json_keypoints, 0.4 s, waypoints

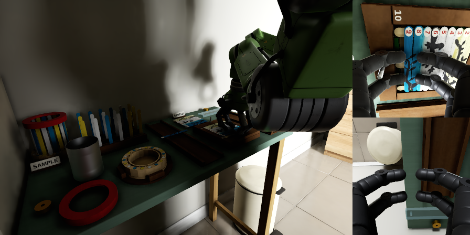R 466 -248 70, 0 0 -100, -2 100 0, 12, tips 18 -14 131, 18 14 130, -18 14 131, -18 -14 130. L 369 -23 23, 12 0 -99, 99 4 12, 13, tips 18 14 130, 18 -15 131, -18 -15 131, -18 14 130. Base. Camera -18 440 280, 81 -50 -33, -54 -84 -4
{"right": {"points": [466.1, -248.4, 190.0, 465.9, -263.9, 70.0, 465.2, -231.9, 70.1], "thumb": [18.4, -14.2, 130.7], "index": [18.4, 13.9, 130.5], "middle": [-18.4, 14.0, 130.5], "ring": [-18.4, -14.2, 130.2]}, "left": {"points": [354.3, -22.9, 141.8, 385.1, -22.2, 24.6, 352.1, -23.5, 20.6], "thumb": [18.4, 14.4, 130.2], "index": [18.4, -14.9, 130.6], "middle": [-18.4, -15.3, 130.7], "ring": [-18.4, 13.6, 130.4]}, "base": [0.0, 0.0, 0.000]}

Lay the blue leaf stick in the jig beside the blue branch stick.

{"right": {"points": [465.7, -248.1, 190.4, 465.6, -263.6, 70.4, 464.8, -231.7, 70.5], "thumb": [18.4, -13.6, 129.9], "index": [18.4, 13.4, 130.4], "middle": [-18.4, 13.6, 130.4], "ring": [-18.4, -13.6, 130.4]}, "left": {"points": [368.3, -16.1, 181.3, 387.9, -15.4, 61.8, 354.4, -16.7, 60.9], "thumb": [18.4, 13.6, 130.2], "index": [18.4, -15.0, 131.4], "middle": [-18.4, -14.6, 130.4], "ring": [-18.4, 13.7, 130.4]}}
